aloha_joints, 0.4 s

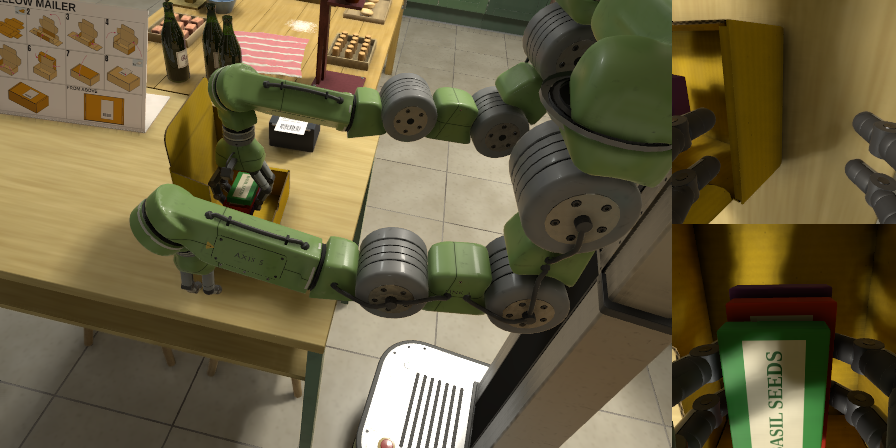R joints -20 25 59 15 43 -124 52, 597 -6 857, 0 0 -100, 98 20 0, 52, tips 19 -35 146, 18 33 146, -18 33 146, -18 -35 147. L joints 12 -3 75 32 77 -129 -38, 564 175 864, 10 -49 -87, -16 85 -50, 90, tips 18 53 147, 18 -53 147, -18 -53 147, -18 53 147. Torso joints 643. Base. Camera 219 668 1538, 17 -69 -70, -94 -33 9
[0.215, -0.052, 1.309, 0.562, 1.341, -2.245, -0.663, 0.71, 0.018, 0.053, 0.147, 0.018, -0.053, 0.147, -0.018, -0.053, 0.147, -0.018, 0.053, 0.147, -0.357, 0.438, 1.032, 0.267, 0.750, -2.160, 0.911, 0.41, 0.019, -0.035, 0.146, 0.018, 0.033, 0.146, -0.018, 0.033, 0.146, -0.018, -0.035, 0.147, 0.643, 0.000, 0.000, 0.000]

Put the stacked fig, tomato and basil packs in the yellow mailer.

[0.215, -0.053, 1.310, 0.563, 1.342, -2.246, -0.663, 0.71, 0.018, 0.053, 0.147, 0.018, -0.054, 0.147, -0.018, -0.054, 0.147, -0.018, 0.053, 0.147, -0.357, 0.429, 0.917, 0.306, 0.675, -2.027, 0.835, 0.30, 0.019, -0.023, 0.144, 0.018, 0.017, 0.142, -0.018, 0.018, 0.143, -0.018, -0.018, 0.143, 0.643, 0.000, 0.000, 0.000]
